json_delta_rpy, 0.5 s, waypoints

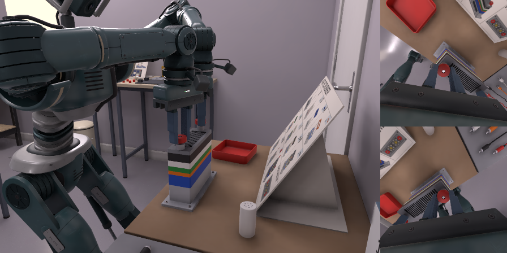R 414 -209 172, -1 0 -100, -52 -86 0, 27. L 437 -65 172, 0 0 -100, 30 -95 0, 27. Base. Camera 573 -823 393, -20 93 -30, 98 21 -1

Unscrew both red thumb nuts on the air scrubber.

{"right": {"position": {"x": 2.6, "y": 0.7, "z": 0.1}, "rotation": {"roll": 0.0, "pitch": -0.5, "yaw": 50.1}, "grip": 0.23}, "left": {"position": {"x": -0.5, "y": -0.5, "z": 0.9}, "rotation": {"roll": 0.0, "pitch": -0.1, "yaw": 49.3}, "grip": 0.23}, "base": {"forward": -0.1, "left": -0.2, "turn_left": 0.0}}
